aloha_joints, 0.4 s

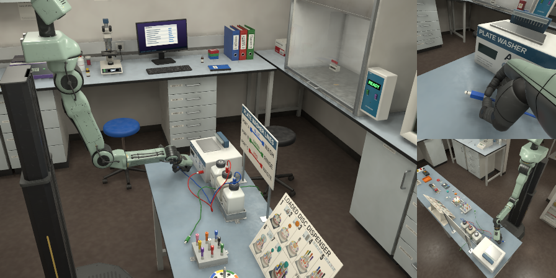R joints -4 8 80 34 -59 -19, 584 175 24, -15 38 -91, 94 35 0, 0, tips 21 46 128, 25 65 130, 8 52 78, -13 50 71. Torso joints 825. Base. Camera 175 -1668 1208, 27 85 -46, 95 -30 1
[-0.068, 0.132, 1.388, 0.598, -1.027, -0.337, 0.00, 0.021, 0.046, 0.128, 0.025, 0.065, 0.130, 0.008, 0.052, 0.078, -0.013, 0.050, 0.071, 0.825, 0.000, 0.000, 0.000]

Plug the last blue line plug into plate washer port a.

[-0.184, 0.028, 1.595, 0.288, -0.965, 0.220, 0.00, 0.024, 0.058, 0.122, 0.028, 0.053, 0.123, 0.008, 0.054, 0.076, -0.013, 0.052, 0.068, 0.825, 0.000, 0.000, 0.000]
